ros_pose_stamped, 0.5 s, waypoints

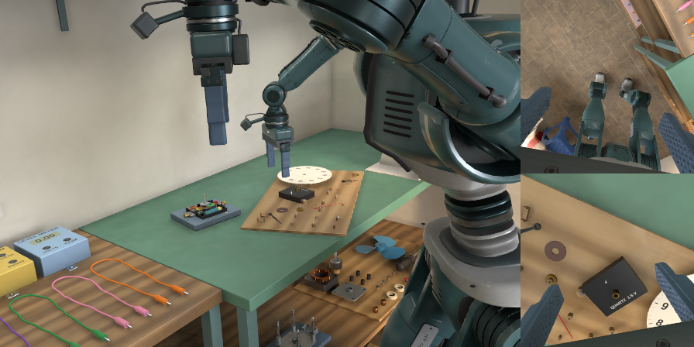R 281 -587 106, 0 0 -100, 32 -95 0, 94. L 392 141 410, 0 0 -100, 0 -100 0, 110. Base. Camera 352 836 571, -1 -95 -32, -100 3 -5
right_pose: {position: {x: 0.2805, y: -0.5867, z: 0.1058}, orientation: {x: -0.987, y: -0.162, z: -0.001, w: 0.002}}
right_gripper: {position: 0.0941}
left_pose: {position: {x: 0.3922, y: 0.1407, z: 0.4103}, orientation: {x: 1.000, y: 0.000, z: 0.000, w: 0.000}}
left_gripper: {position: 0.1100}
base: {forward: 0.0000, left: 0.0000, turn_left: 0.000}

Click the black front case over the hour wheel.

right_pose: {position: {x: 0.2290, y: -0.6028, z: 0.0605}, orientation: {x: -0.933, y: -0.359, z: 0.000, w: 0.000}}
left_pose: {position: {x: 0.3920, y: 0.1405, z: 0.4102}, orientation: {x: 1.000, y: 0.000, z: 0.000, w: 0.000}}
